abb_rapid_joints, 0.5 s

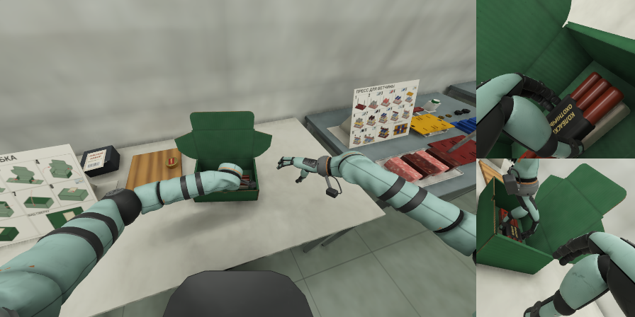R joints 28 63 -32 112 94 -42 -10, 469 -188 940, 20 28 -94, 54 77 34, 70, tips 12 -3 105, 18 80 106, 3 81 105. L joints 55 24 -66 92 44 -95 107, 513 17 843, 7 0 -100, -100 -3 -7, 52, tips 14 -6 105, 18 -71 106, 4 -71 105. Torso joints 283. Base. Head 0 43. Camera 120 -2 1410, 67 0 -74, 0 -100 0
T_ROB_R: MoveAbsJ [28.2,63.2,-32.3,112.2,93.8,-42.4,-10.0], vmax, fine, tool0;
T_ROB_R: g_MoveTo 70.4;
T_ROB_R: Set_thumb [12.3,-2.6,104.6];
T_ROB_R: Set_index [17.9,80.2,105.8];
T_ROB_R: Set_middle [3.3,80.6,105.4];
T_ROB_L: MoveAbsJ [55.4,23.7,-65.7,91.6,43.6,-95.2,107.4], vmax, fine, tool0;
T_ROB_L: g_MoveTo 52.3;
T_ROB_L: Set_thumb [13.6,-6.0,104.5];
T_ROB_L: Set_index [17.8,-70.6,105.6];
T_ROB_L: Set_middle [3.7,-71.2,105.3];
Set_torso [282.8];
Set_base [0.0,0.0,0.0];
Set_head [-0.1,42.9];

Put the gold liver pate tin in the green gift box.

T_ROB_R: g_MoveTo 70.5;
T_ROB_R: Set_thumb [12.4,-2.5,104.6];
T_ROB_R: Set_index [17.9,80.4,105.7];
T_ROB_R: Set_middle [3.3,80.9,105.4];
T_ROB_L: MoveAbsJ [55.2,23.8,-65.7,91.7,43.5,-95.1,107.4], vmax, fine, tool0;
T_ROB_L: g_MoveTo 63.3;
T_ROB_L: Set_thumb [12.6,-1.3,104.5];
T_ROB_L: Set_index [17.8,-76.4,105.6];
T_ROB_L: Set_middle [3.7,-77.4,105.3];
Set_base [0.1,0.1,0.0];
